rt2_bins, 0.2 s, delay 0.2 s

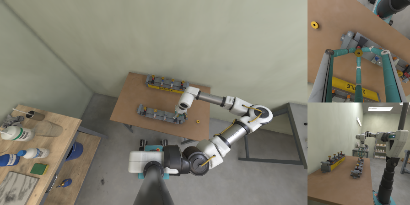R 357 -202 103, 0 0 -100, 21 98 0, 21, tips 0 -17 199, 14 8 199, -15 8 199. Base. Camera 56 -9 1031, 41 1 -91, 2 -100 -1

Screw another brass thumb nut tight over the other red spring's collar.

0 128 128 128 126 129 216 216 128 126 128 129 129 128 126 129 128 128 128 128
